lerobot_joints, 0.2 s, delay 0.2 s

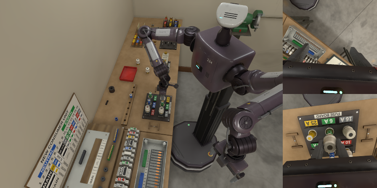R joints 85 45 -114 129 -71 -20 -152, 301 -152 142, 0 0 -100, 60 80 0, 33. L joints -3 139 -3 97 -74 47 104, 405 483 469, 0 0 -100, 0 100 0, 110. Torso joints 924. Base. Camera 771 594 1249, -24 -59 -77, -90 43 -5
{"right_j1.pos": 85.3, "right_j2.pos": 45.4, "right_j3.pos": -113.5, "right_j4.pos": 129.4, "right_j5.pos": -70.7, "right_j6.pos": -19.8, "right_j7.pos": -151.7, "right_grip.pos": 30, "left_j1.pos": -3.2, "left_j2.pos": 139.0, "left_j3.pos": -3.4, "left_j4.pos": 96.8, "left_j5.pos": -74.3, "left_j6.pos": 47.5, "left_j7.pos": 103.6, "left_grip.pos": 100, "t1.pos": 923.9, "forward.pos": 0.0, "left.pos": 0.0, "turn_left.pos": 0.0}

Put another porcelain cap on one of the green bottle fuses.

{"right_j1.pos": 84.8, "right_j2.pos": 45.0, "right_j3.pos": -114.2, "right_j4.pos": 128.6, "right_j5.pos": -69.5, "right_j6.pos": -20.4, "right_j7.pos": -154.4, "right_grip.pos": 0, "left_j1.pos": -3.3, "left_j2.pos": 138.9, "left_j3.pos": -3.4, "left_j4.pos": 96.6, "left_j5.pos": -74.2, "left_j6.pos": 47.5, "left_j7.pos": 103.5, "left_grip.pos": 100, "t1.pos": 924.1, "forward.pos": 0.0, "left.pos": 0.0, "turn_left.pos": 0.0}
